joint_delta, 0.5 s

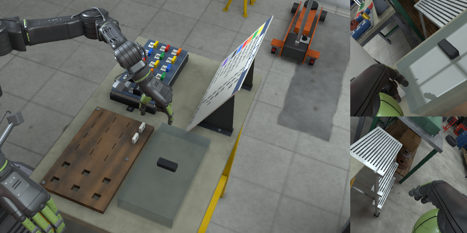R joints 114 36 -73 63 -103 94 -155, 597 -273 281, 0 0 -100, 100 0 0, 96, tips 15 -12 123, 21 106 124, 4 106 125, -13 107 122, -28 104 102. L joints 93 45 -75 86 65 -81 45, 607 254 91, -1 0 -100, -100 -9 1, 51, tips 15 -2 124, 15 -92 125, 6 -44 74, -10 -40 66, -21 -39 60. Torso joints 245. Camera 1019 -614 1138, -26 63 -73, 89 45 7

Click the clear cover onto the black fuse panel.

R501500500500500501500500 L511275493238460535464501t500500500i501500499m500500500r500500500l500500500
